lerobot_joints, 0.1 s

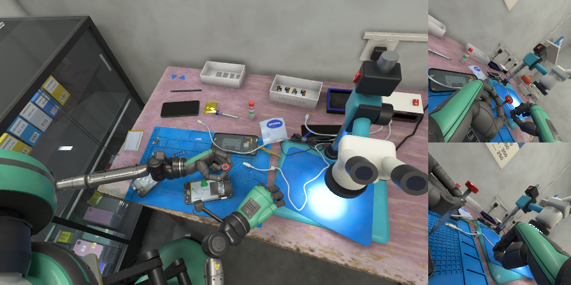R joints 28 13 -63 97 -42 -53 67, 514 85 49, 61 10 -79, 76 24 61, 0, tips 14 39 124, 21 48 125, 4 50 125, -12 51 122, -28 53 109. L joints -22 33 -3 115 132 -10 -21, 445 183 83, 46 -88 -14, -88 -47 0, 0, tips 19 -37 105, 19 -54 107, 6 -46 62, -10 -43 56, -22 -42 51. Torso joints 246. Camera 362 -77 694, 13 52 -84, 88 -45 -15
{"right_j1.pos": 27.9, "right_j2.pos": 13.1, "right_j3.pos": -62.9, "right_j4.pos": 97.3, "right_j5.pos": -42.0, "right_j6.pos": -53.3, "right_j7.pos": 67.2, "right_grip.pos": 0, "right_thumb_x.pos": 13.7, "right_thumb_y.pos": 39.3, "right_thumb_z.pos": 123.7, "right_index_x.pos": 21.5, "right_index_y.pos": 48.2, "right_index_z.pos": 124.9, "right_middle_x.pos": 4.3, "right_middle_y.pos": 49.8, "right_middle_z.pos": 124.7, "right_ring_x.pos": -12.3, "right_ring_y.pos": 51.0, "right_ring_z.pos": 121.8, "right_little_x.pos": -27.8, "right_little_y.pos": 52.8, "right_little_z.pos": 109.2, "left_j1.pos": -22.3, "left_j2.pos": 32.9, "left_j3.pos": -2.8, "left_j4.pos": 114.6, "left_j5.pos": 132.4, "left_j6.pos": -9.6, "left_j7.pos": -21.4, "left_grip.pos": 0, "left_thumb_x.pos": 18.8, "left_thumb_y.pos": -37.0, "left_thumb_z.pos": 105.4, "left_index_x.pos": 19.3, "left_index_y.pos": -53.5, "left_index_z.pos": 107.3, "left_middle_x.pos": 6.4, "left_middle_y.pos": -45.6, "left_middle_z.pos": 62.3, "left_ring_x.pos": -10.4, "left_ring_y.pos": -42.9, "left_ring_z.pos": 55.9, "left_little_x.pos": -22.0, "left_little_y.pos": -41.6, "left_little_z.pos": 50.9, "t1.pos": 245.9}

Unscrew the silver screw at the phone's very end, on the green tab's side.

{"right_j1.pos": 28.0, "right_j2.pos": 13.1, "right_j3.pos": -62.9, "right_j4.pos": 97.2, "right_j5.pos": -42.0, "right_j6.pos": -53.3, "right_j7.pos": 67.2, "right_grip.pos": 0, "right_thumb_x.pos": 14.7, "right_thumb_y.pos": 42.4, "right_thumb_z.pos": 122.7, "right_index_x.pos": 21.8, "right_index_y.pos": 49.6, "right_index_z.pos": 124.9, "right_middle_x.pos": 4.3, "right_middle_y.pos": 49.6, "right_middle_z.pos": 124.6, "right_ring_x.pos": -12.3, "right_ring_y.pos": 50.9, "right_ring_z.pos": 121.8, "right_little_x.pos": -27.7, "right_little_y.pos": 53.4, "right_little_z.pos": 109.2, "left_j1.pos": -24.3, "left_j2.pos": 26.5, "left_j3.pos": -2.5, "left_j4.pos": 116.7, "left_j5.pos": 130.0, "left_j6.pos": -4.1, "left_j7.pos": -24.0, "left_grip.pos": 1, "left_thumb_x.pos": 19.5, "left_thumb_y.pos": -52.8, "left_thumb_z.pos": 96.5, "left_index_x.pos": 22.3, "left_index_y.pos": -38.7, "left_index_z.pos": 97.3, "left_middle_x.pos": 6.4, "left_middle_y.pos": -45.2, "left_middle_z.pos": 62.8, "left_ring_x.pos": -10.6, "left_ring_y.pos": -43.1, "left_ring_z.pos": 55.7, "left_little_x.pos": -21.6, "left_little_y.pos": -41.6, "left_little_z.pos": 50.8, "t1.pos": 245.7}
